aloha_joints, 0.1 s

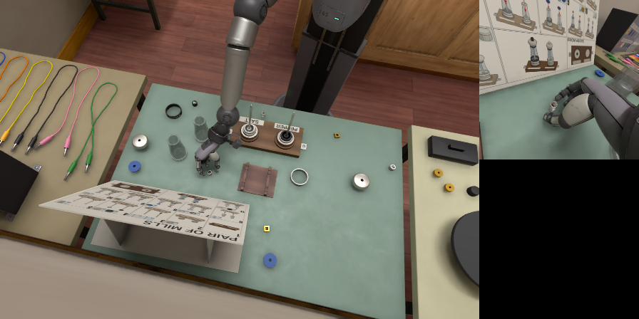R joints 97 2 16 59 58 18 -21, 694 -91 18, 32 38 -87, 77 -63 0, 18, tips 13 17 105, 13 60 105, 5 36 63, -8 34 56. Torso joints 808. Base. Camera 943 168 897, -35 -21 -91, -54 84 2
[1.695, 0.041, 0.278, 1.029, 1.009, 0.313, -0.367, 0.23, 0.013, 0.017, 0.105, 0.013, 0.060, 0.105, 0.005, 0.036, 0.063, -0.008, 0.034, 0.056, 0.808, 0.000, 0.000, 0.000]

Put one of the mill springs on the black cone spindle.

[1.694, 0.040, 0.278, 1.027, 1.009, 0.314, -0.366, 0.21, 0.013, 0.020, 0.105, 0.013, 0.059, 0.106, 0.005, 0.036, 0.063, -0.008, 0.034, 0.056, 0.808, 0.000, 0.000, 0.000]
